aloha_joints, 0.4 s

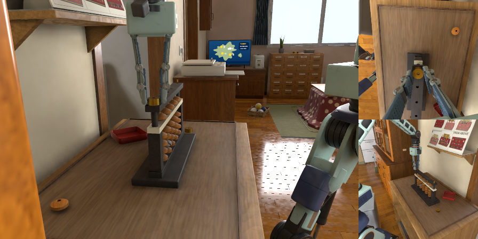R joints 21 39 -2 83 1 57 92, 558 -212 221, 0 0 -100, 91 -42 0, 27. Torso joints 371. Base. Camera 846 346 339, -51 -81 -27, -84 54 -2
[0.362, 0.689, -0.029, 1.454, 0.022, 0.996, 1.604, 0.19, 0.371, 0.000, 0.000, 0.000]

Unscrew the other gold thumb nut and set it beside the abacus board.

[0.501, 0.697, 0.180, 1.452, -0.135, 1.001, 0.754, 0.12, 0.371, 0.000, 0.000, 0.000]
